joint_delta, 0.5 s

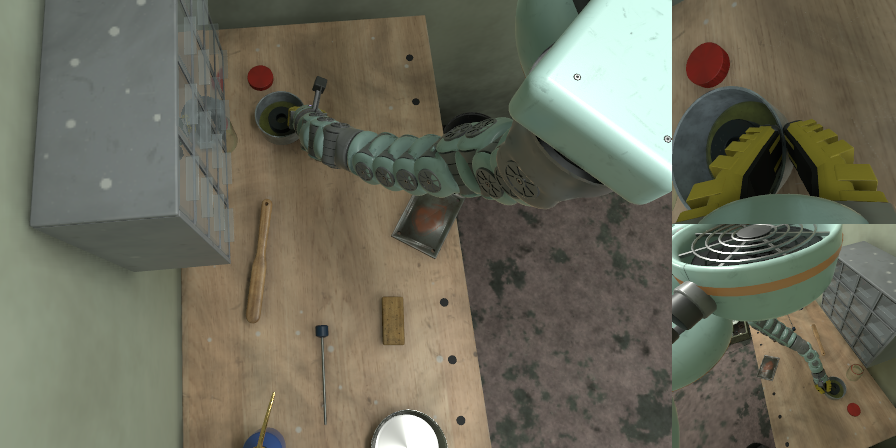R joints 103 10 -9 6 -64 -12 -90, 196 -440 928, -36 -52 -78, -66 73 -18, 1. Torso joints 871. Camera 565 -49 1980, -20 -16 -97, -64 77 1

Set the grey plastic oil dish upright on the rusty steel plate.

R586470441550539472276499
